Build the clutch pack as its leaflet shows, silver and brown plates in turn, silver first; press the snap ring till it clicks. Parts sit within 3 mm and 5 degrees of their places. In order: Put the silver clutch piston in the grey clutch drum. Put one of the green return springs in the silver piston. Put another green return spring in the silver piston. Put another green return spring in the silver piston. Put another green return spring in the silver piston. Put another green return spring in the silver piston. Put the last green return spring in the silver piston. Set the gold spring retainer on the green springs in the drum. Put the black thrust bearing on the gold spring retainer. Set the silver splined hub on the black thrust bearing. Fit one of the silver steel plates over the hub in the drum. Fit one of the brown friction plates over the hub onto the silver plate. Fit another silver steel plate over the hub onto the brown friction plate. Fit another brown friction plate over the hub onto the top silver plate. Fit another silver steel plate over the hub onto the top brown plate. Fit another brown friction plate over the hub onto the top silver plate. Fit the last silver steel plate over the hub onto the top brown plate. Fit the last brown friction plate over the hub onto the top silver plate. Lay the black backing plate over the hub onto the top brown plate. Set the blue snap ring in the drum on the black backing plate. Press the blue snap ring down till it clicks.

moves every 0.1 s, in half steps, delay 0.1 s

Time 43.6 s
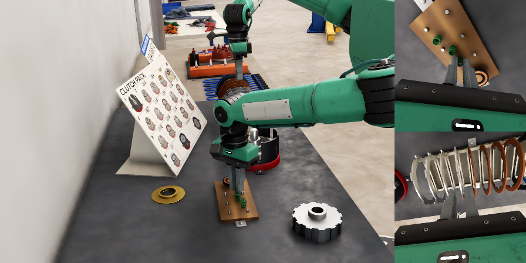C523 R533602611500600500496500600016e578527691 L519640485500600500426500567011e583559421

hold
hold
hold
L503476499
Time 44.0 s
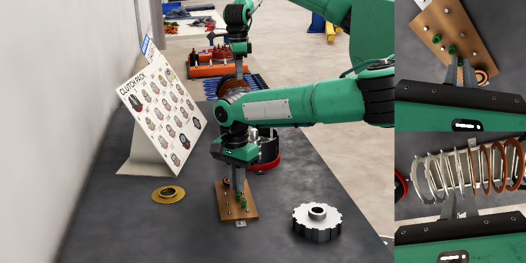C523 R533602611500600500496500600016e578527691 L519640485500600500426500567011e583559421

L503450503
L509430521499502502500
L520428542500506500500
L532438568500508500500e478466524
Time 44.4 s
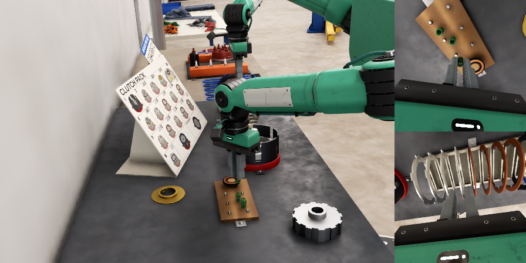C523 R533602611500600500496500600016e578527691 L520629488499600500427499568011e583555420

L540454588500512500500
L544462598498514499500
L545466601501512498500
L547468601501512498500
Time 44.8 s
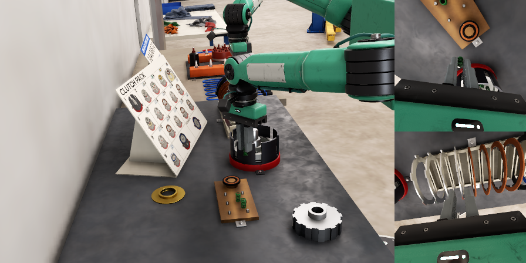C523 R533602611500600500496500600016e578527691 L528620506500600499433500574011e578549426

L548470599500514500500
L547476601500514500500e454478566
L547484601500512500500
L545496596500512500500
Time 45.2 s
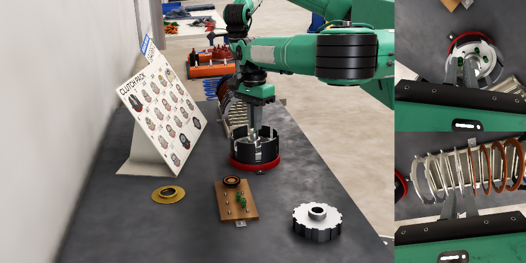C523 R533603611500600500496500600016e578527691 L537615528500600499440500580011e568545438

L539512583502510501500
L529536558503508499500
L518556532
L508560514
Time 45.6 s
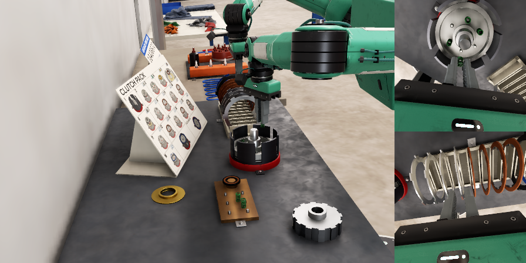C523 R533603611500600500496500600016e578527691 L544619543500600499445501584011e560546452

L504548501
L503526499
hold
hold
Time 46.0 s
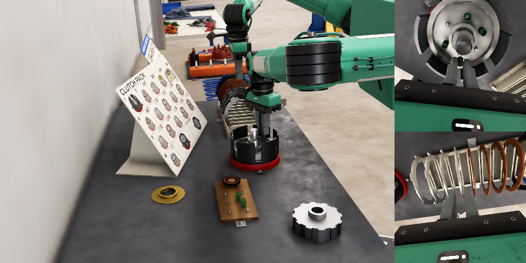C523 R533603611500600500496500600016e578527691 L545628544500600500445500584011e558552454

hold
hold
hold
L501498496
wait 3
L501506496
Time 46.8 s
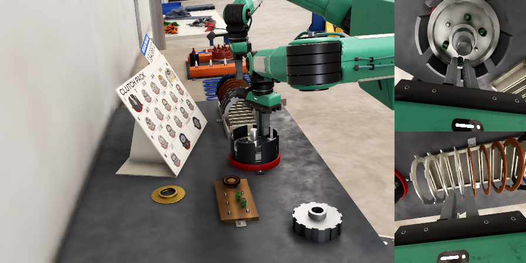C523 R533603611500600500496500600016e578527691 L545628544500600500445500584011e558552454

L501512496
L501516496
L503518499
L503516499e497502507
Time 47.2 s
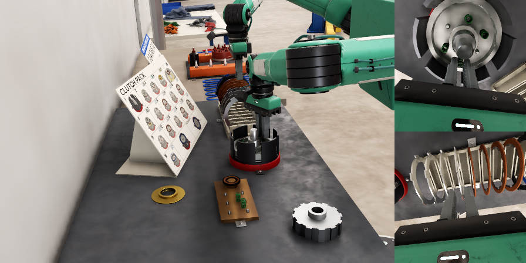C523 R533603611500600500496500600016e578527691 L545631544500600500445500584011e558553454

L500510500e497500507
L500504500
hold
hold
